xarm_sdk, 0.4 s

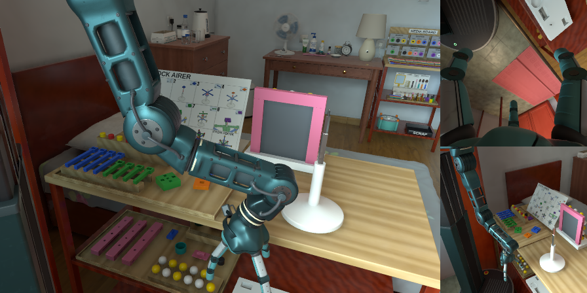R 326 -143 766, 8 -7 -99, 84 -54 10, 148, tips 0 -84 153, 73 42 153, -73 42 153. Base. Camera 0 -605 1340, 43 80 -42, 89 -46 3
arm.set_servo_cartesian([326.2, -143.3, 766.1, 174.0, 0.6, 57.2])
arm.set_gripper_position(850)
arm.move_thumb(0.0, -84.2, 152.5)
arm.move_index(72.7, 42.0, 152.6)
arm.move_middle(-72.7, 42.0, 152.6)
base.move(0.0, 0.0, 0.0)

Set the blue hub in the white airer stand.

arm.set_servo_cartesian([326.3, -143.4, 766.0, 174.0, 0.7, 57.2])
arm.set_gripper_position(667)
arm.move_thumb(0.0, -78.1, 152.5)
arm.move_index(49.7, 28.4, 158.7)
arm.move_middle(-49.6, 28.4, 158.7)
